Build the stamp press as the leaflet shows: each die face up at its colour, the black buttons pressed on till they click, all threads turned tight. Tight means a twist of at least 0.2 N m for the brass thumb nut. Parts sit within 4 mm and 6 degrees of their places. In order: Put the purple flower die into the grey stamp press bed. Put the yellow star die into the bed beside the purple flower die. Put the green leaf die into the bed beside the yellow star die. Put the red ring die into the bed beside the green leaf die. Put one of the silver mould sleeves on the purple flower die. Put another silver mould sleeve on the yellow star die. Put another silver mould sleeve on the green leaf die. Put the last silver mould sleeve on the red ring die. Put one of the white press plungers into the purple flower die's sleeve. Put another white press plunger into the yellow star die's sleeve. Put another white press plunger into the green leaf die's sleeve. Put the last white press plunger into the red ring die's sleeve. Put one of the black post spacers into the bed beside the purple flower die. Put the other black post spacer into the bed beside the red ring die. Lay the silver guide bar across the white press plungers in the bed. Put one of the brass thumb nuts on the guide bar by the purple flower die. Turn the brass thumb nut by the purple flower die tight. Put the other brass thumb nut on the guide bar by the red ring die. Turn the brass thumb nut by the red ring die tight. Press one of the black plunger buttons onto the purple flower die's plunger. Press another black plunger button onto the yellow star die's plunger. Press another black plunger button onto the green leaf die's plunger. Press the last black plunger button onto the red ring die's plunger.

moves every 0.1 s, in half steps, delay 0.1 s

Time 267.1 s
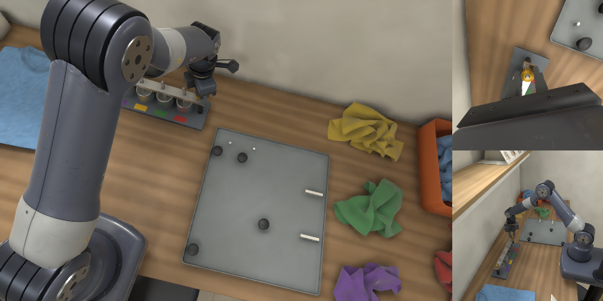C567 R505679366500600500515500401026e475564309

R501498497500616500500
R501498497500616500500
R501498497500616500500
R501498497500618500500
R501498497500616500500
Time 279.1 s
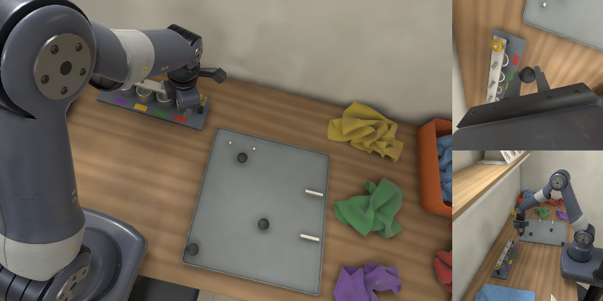C567 R492663349501600500542500409030e465547293

R409496564501412502500
R409500564501414502500
R409500564501414502500
R408498565501412502500
R408498563501412502500
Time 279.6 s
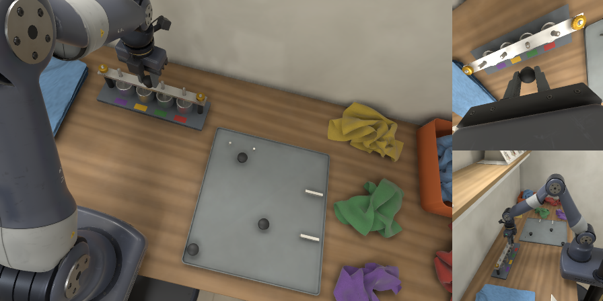C567 R464661369500600500598500480030e451552304

R414500560503416501500
R422500554502424499500
R445498537500446500500
R470498520501470502500
R490498507501488502500
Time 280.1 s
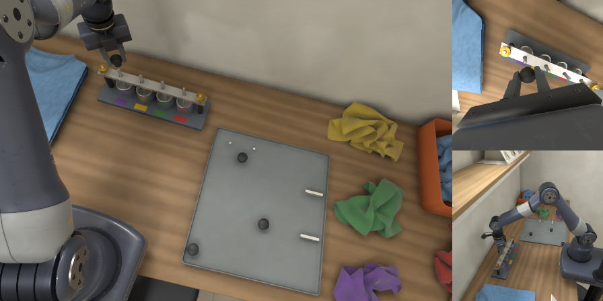C567 R445661382501600500590500543030e444558311

hold
hold
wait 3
R503498496
hold
hold
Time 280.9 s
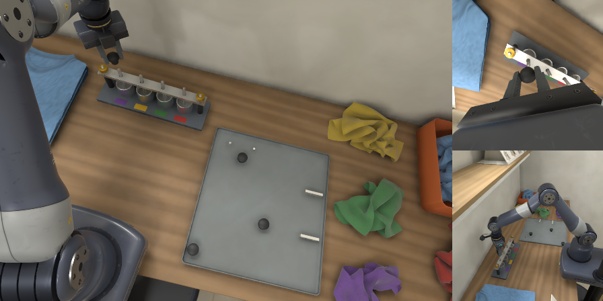C567 R444661384500600500588500547030e443558311

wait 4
R502506499
R503514501
R503520501
R502524499
R501526497
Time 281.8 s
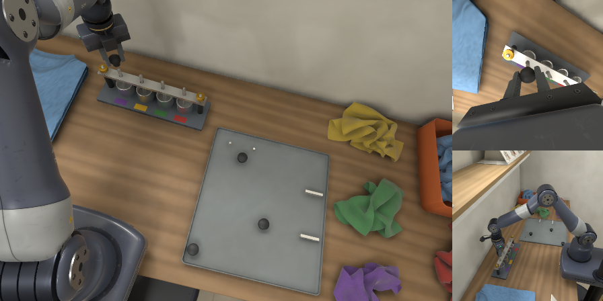C567 R444666384500600500588500547030e443560313

R501524497
R501524497
R501526497
R501522497
R501516497
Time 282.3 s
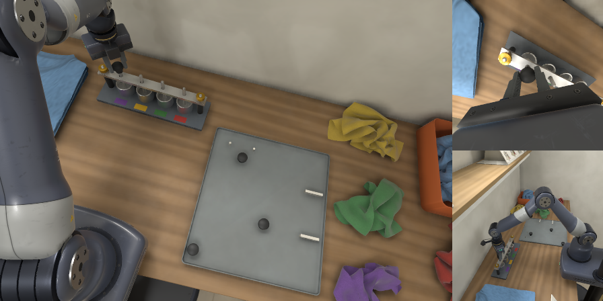C567 R444672384500600500588500547030e443563316

R501512497
R501510497
R501498497
R501486497
R501474497
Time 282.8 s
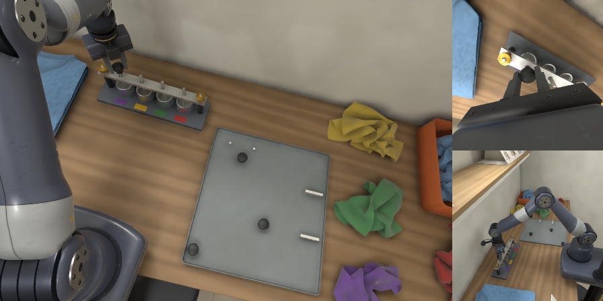C567 R444672384500600500588500547030e444563316

R501468497
R501478497
R501490497
hold
hold
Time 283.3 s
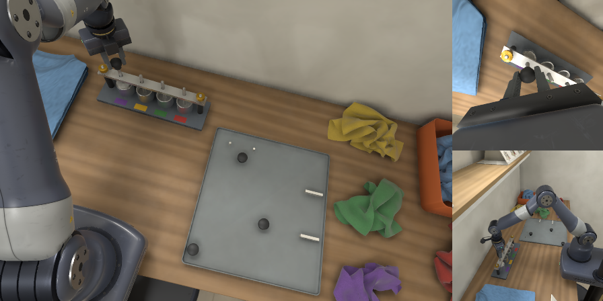C567 R444667384500600500588500547030e444561314

hold
R501506497
R501516497
R501520497
R502518499500498500511
R501510497
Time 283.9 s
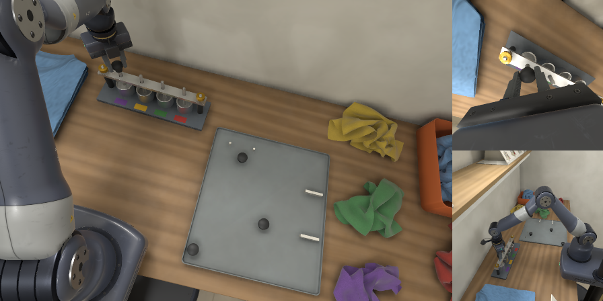C567 R444672384500600500588500548032e444563316

R501502497
hold
R501496497
R501482497
R504470495
R520468485
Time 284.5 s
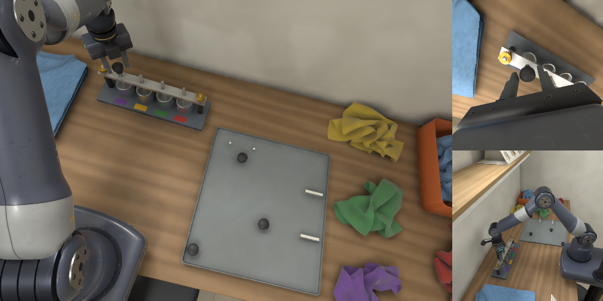C567 R444670384500600500588500548041e444561314

R542474472
R569482455
R590492443502500499507
R600498436
R601500435500498500500
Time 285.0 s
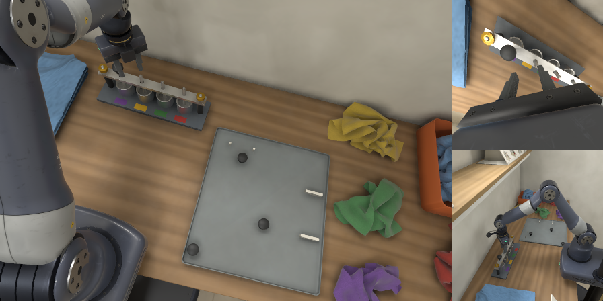C567 R461665374500600501588499548048e453554306

R600498436
R601498435
R601498435
R602500436
R600500437499498498500
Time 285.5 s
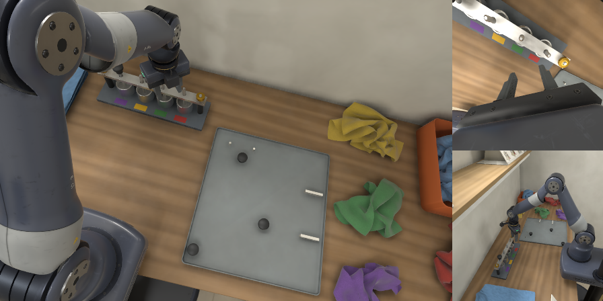C567 R489665356500600501587500549048e465550297

R601502435
R600512436
R600526436
R600550437500498500500
R602568436
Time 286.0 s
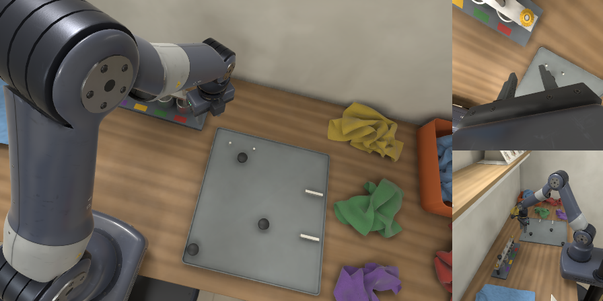C567 R514668341500600500587500550048e477551292

R597574439
R590572443
R564560458
R536540477
R514518493
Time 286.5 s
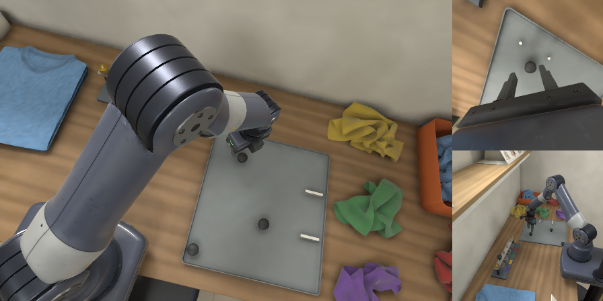C567 R539688325499600500586501551048e498565291

hold
hold
R497500499
hold
hold
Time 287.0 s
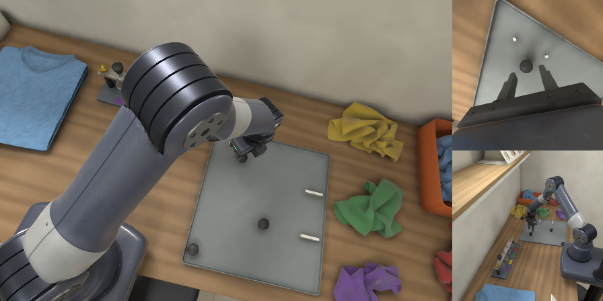C567 R540690325500600500586500551048e498565291

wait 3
R496498502
hold
hold
R499500498
hold
R499500498
R498508496
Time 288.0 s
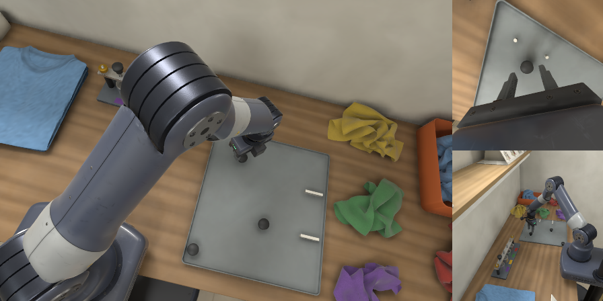C567 R540690325500600500586500551048e498565292

R495518496
R496532497
R499540498
R500534500
R499522498
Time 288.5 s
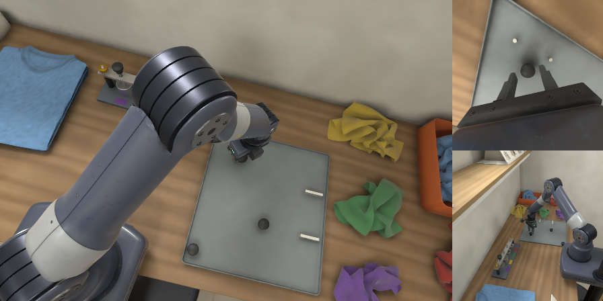C567 R539697324500600500586500551048e501570294

R499512498
hold
hold
R499496498500500500474
hold
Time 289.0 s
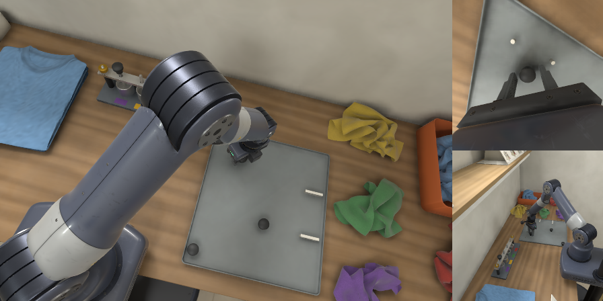C567 R539700324500600500586500551048e502571294

hold
hold
hold
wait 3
R498486501
R496468502
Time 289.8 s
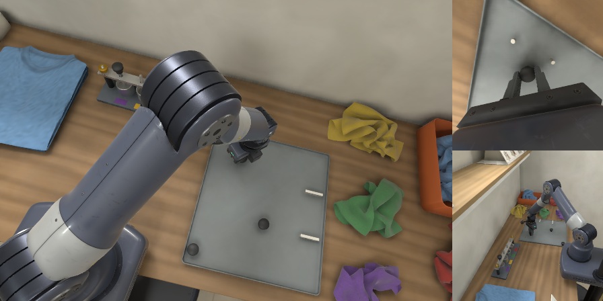C567 R539700324500600500586500551031e502571294

R482442509
R465420520
R440408540
R416408556500500500500
R405408564
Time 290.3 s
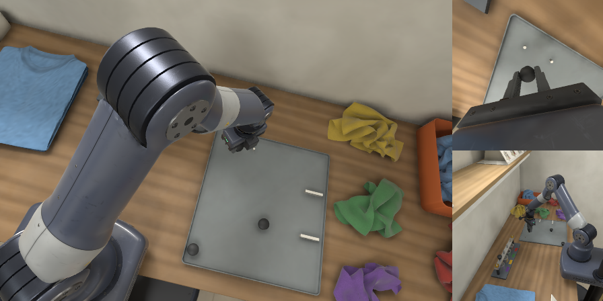C567 R532683329500600500586500551031e491560292

R403412565
R403428565
R404448567
R404472567
R404492567
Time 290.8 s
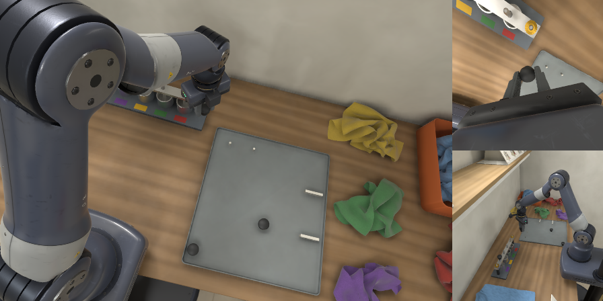C567 R503661350501600500586499551031e468549294

R405500564501502502500
R406500566
R405500564
R405500564
R407498564
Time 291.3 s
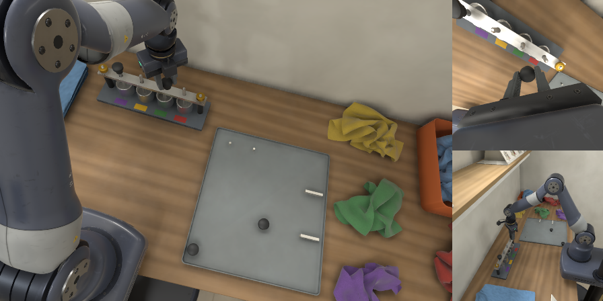C567 R476661368500600500587500550031e457552303

R418498555
R441498539
R468500521
R488498508
hold
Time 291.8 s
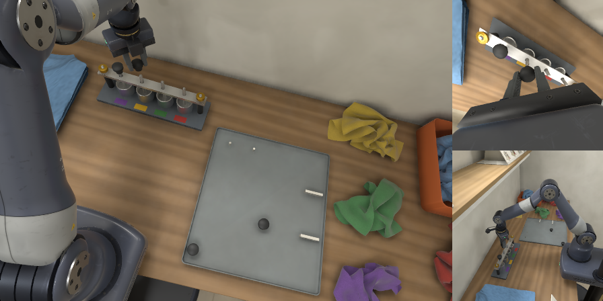C567 R460661379500600500587500550031e451556308

R501498497
hold
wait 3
R503498496
hold
R504498498
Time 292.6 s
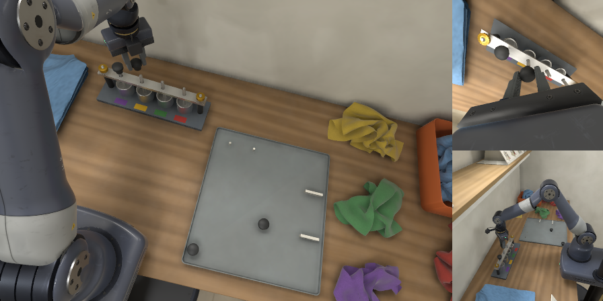C567 R460661379500600500587500550031e451556308

hold
hold
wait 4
R500506496
R500514496
R501520497
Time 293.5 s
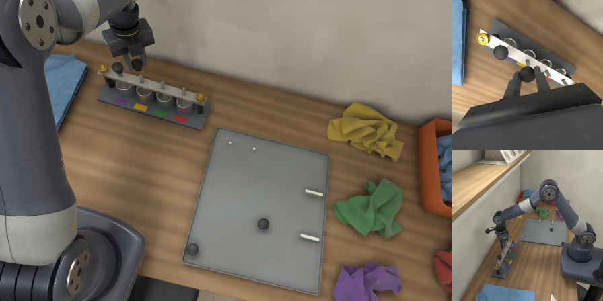C567 R460663379500600500587500550031e451556309

R501524497
R501526497
R501526497
R501526497
R501524497
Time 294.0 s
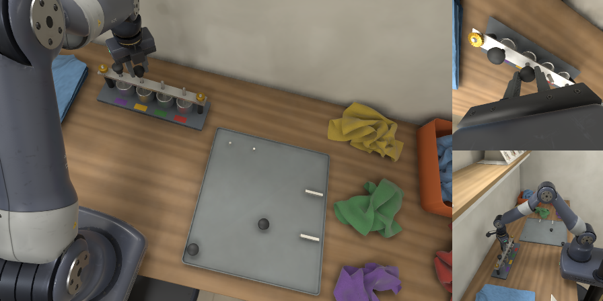C567 R460669379500600500587500550031e451559311

R501522497
R501516497
R501514497
R501512497
R501500497
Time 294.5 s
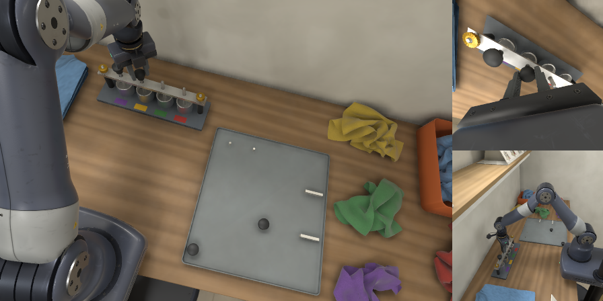C567 R460672379500600501587500550031e452560313

R501488497
R500474500
R500466500
R501478497
hold
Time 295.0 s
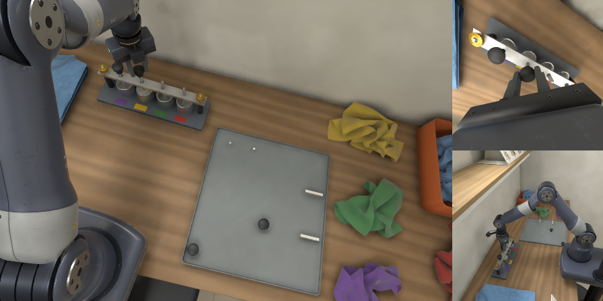C567 R460667379500600500587500550031e451558311

R501496497
hold
hold
hold
R501508497
R501516497
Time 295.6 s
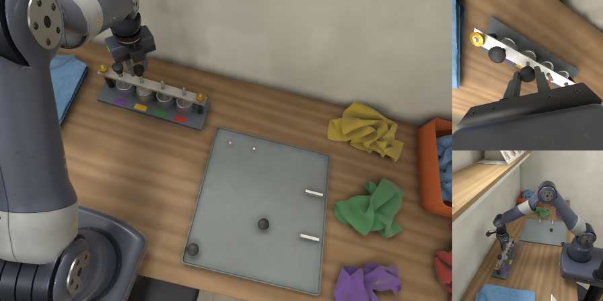C567 R460667379500600500587500550031e451558311

R502520499
R501518497500502500511
R501510497
R499502498500500500500
hold
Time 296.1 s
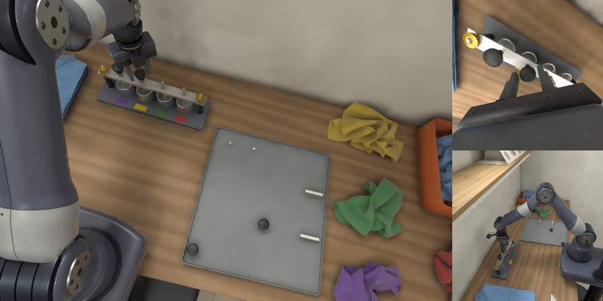C567 R460672379500600500587500549042e452560313

R501496497
R501484497
R504474494
R509480473
R517492446500500500507
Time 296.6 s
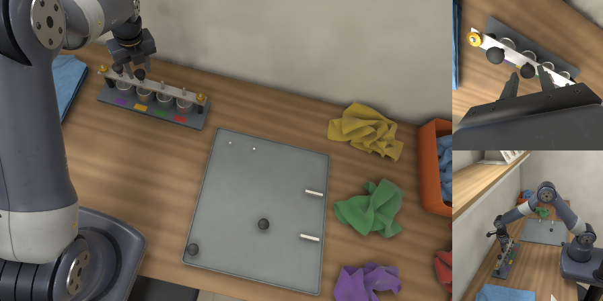C567 R461669377500600500587500549042e452558310

R529496416
R537498396
R541498382
R541498378
R540500381
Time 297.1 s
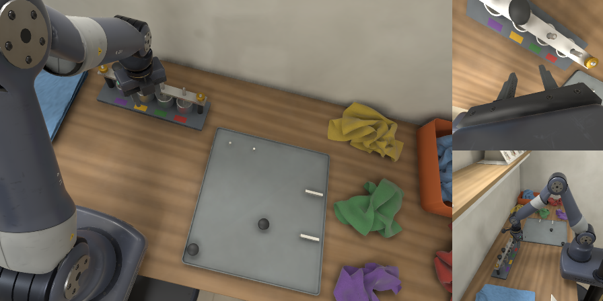C567 R471668349500600501587500549049e456546294

R540500381
R539500383
R540500385
R540500385
R540498385
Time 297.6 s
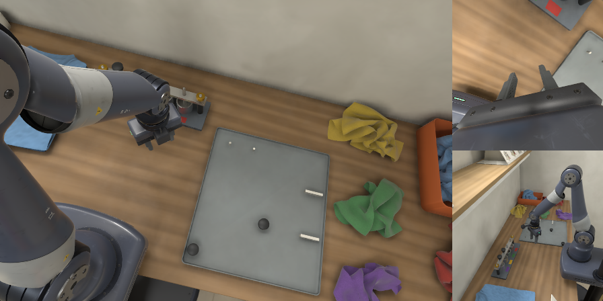C567 R482668317499600501587500549049e459539276

R540498385
R540500385
R540504385499500498500
R540512385
R542534384
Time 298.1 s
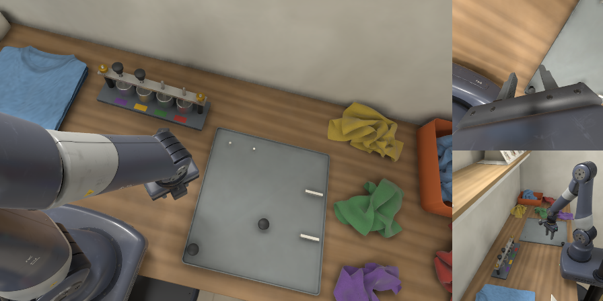C567 R492669285500600501587500549049e461536261

R542558384
R542574389
R539576397
R528562423
R517542455
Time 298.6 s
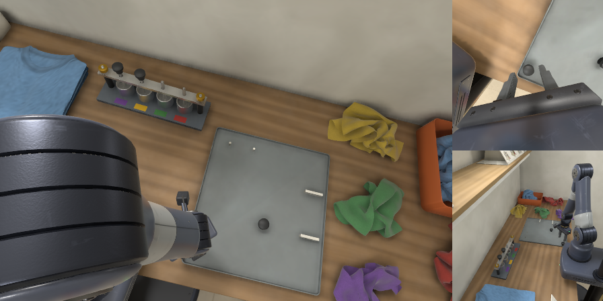C567 R501685259499600501587500549049e483543257

R508522480
hold
hold
hold
hold
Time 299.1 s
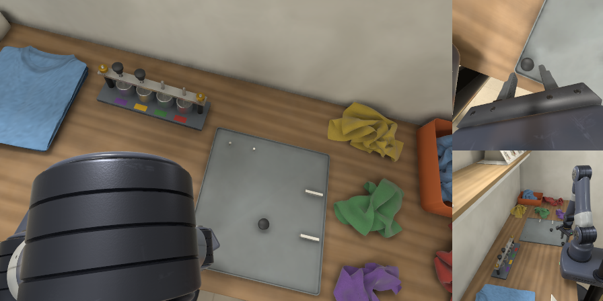C567 R503689255500600501587500550049e492547254

hold
hold
R499502503
hold
hold
hold
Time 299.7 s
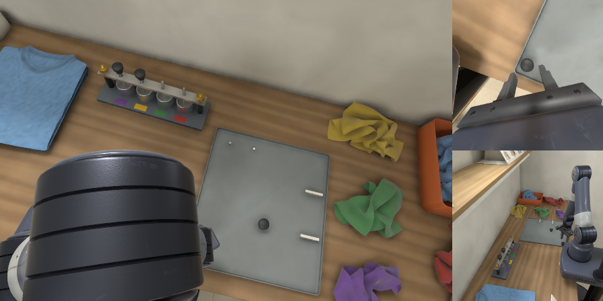C567 R503690256500600500587500549049e492547254

R498502505
R496508509
R496526506
R499542503
R500542500
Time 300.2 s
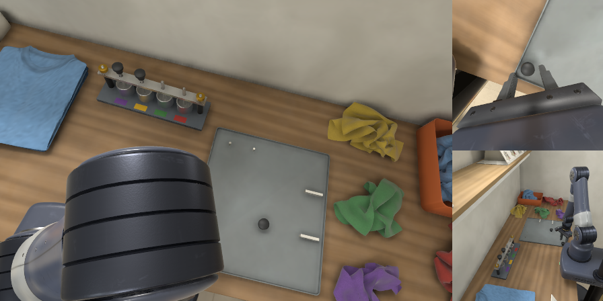C567 R502695257500600500587500549049e499552257

R500532500
R500516500
hold
hold
R500500500500500500474
hold
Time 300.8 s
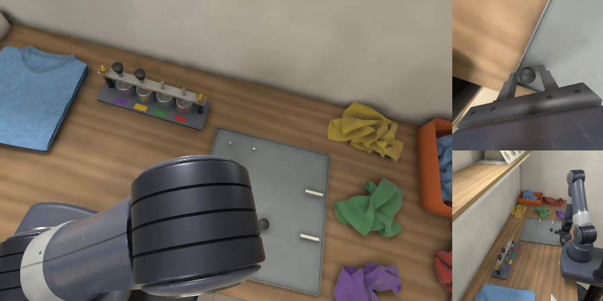C567 R502700257500600500587500549049e504556257

hold
hold
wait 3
R500498500500500500490
hold
hold
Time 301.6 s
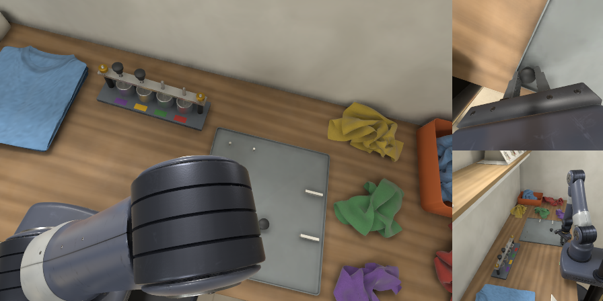C567 R502700257500600500587500549030e504556257

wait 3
R498484501
R497464504
R492436524
R486412552
R479402587
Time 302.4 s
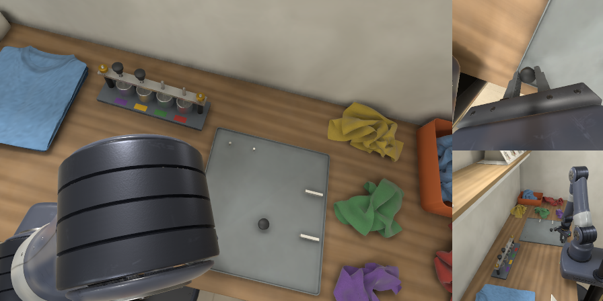C567 R501686263500600500587500549030e486544259

R476402611
R473402624
R472410625
R472438625
R473466626
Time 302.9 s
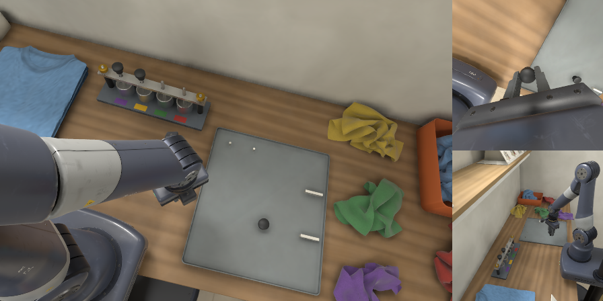C567 R494663295501600500587499549030e458535262

R473488626
R473498626
R473500624
R473500624
R473502624
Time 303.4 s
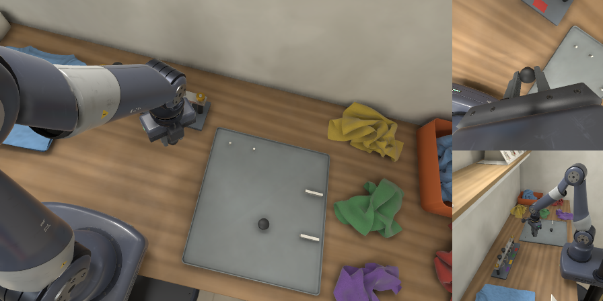C567 R486661329501600500587500549030e459539278

R473502624
R473502624
R473502624
R475502618
R476500611
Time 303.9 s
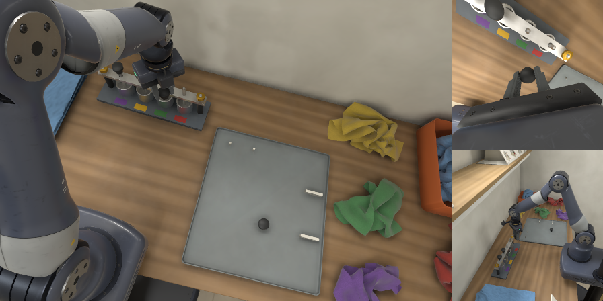C567 R479661362500600500587500549030e459550299

R483500581
R490500546
R496500518
hold
hold
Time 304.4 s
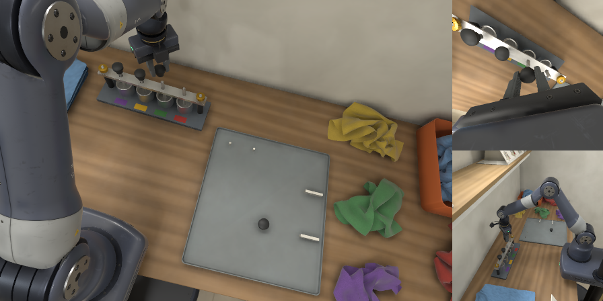C567 R476661375500600500587500549030e458555306

hold
hold
hold
R503498496
R502498495
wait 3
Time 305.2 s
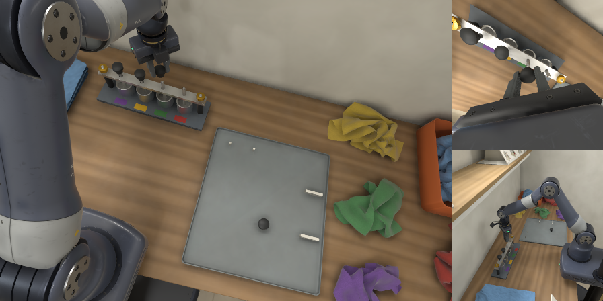C567 R476661374500600500587500549030e458555306

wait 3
R501506497
R501514497
R501522497
R501524497
R500526500
R499526498
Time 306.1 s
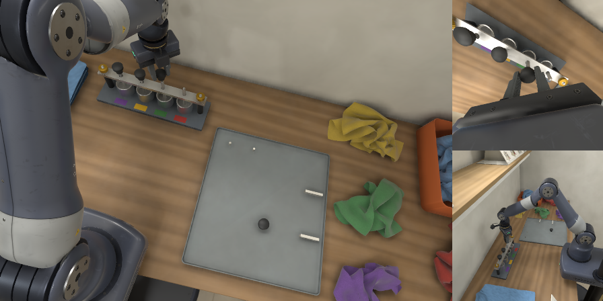C567 R476666374500600500587500549030e459557308

R501528497
R501526497
R501522497
R499516498
R499512498
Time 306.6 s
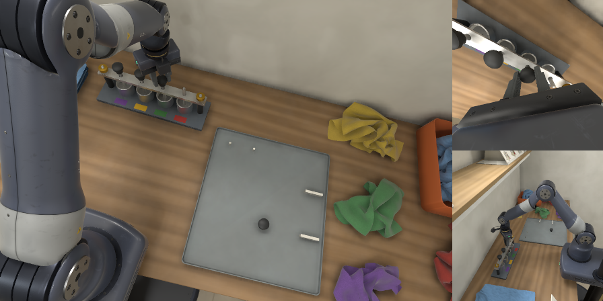C567 R476673374500600501587500549030e460560311

R499510498
R501498497
R501486497
R501474497
R499468498
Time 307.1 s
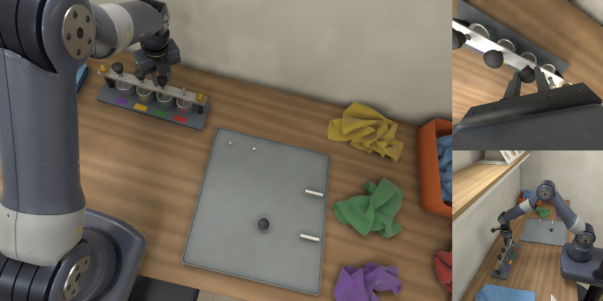C567 R476671374500600500587500549030e459559310

R499478498
hold
hold
hold
hold
R501506497
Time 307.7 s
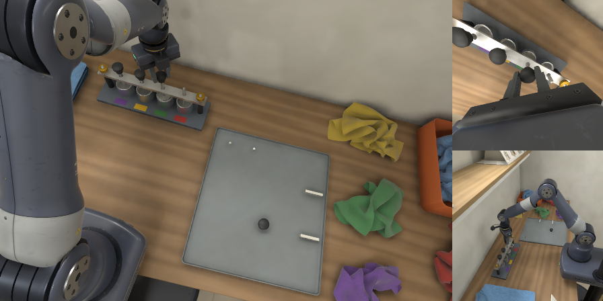C567 R476668374500600500587500549030e459558309

R501514497
R501520497
R501518497500500500511
R501510497
hold
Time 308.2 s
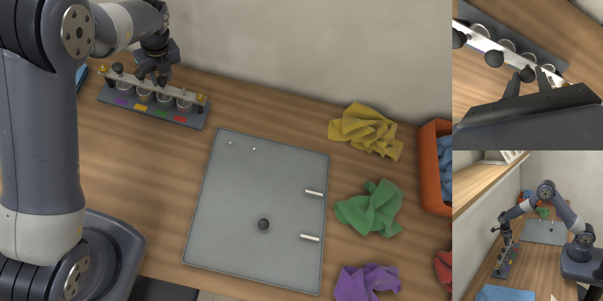C567 R476672374500600500587500549038e460559310

hold
R499496498
R499486498
R503476496
R516480478
R530490458
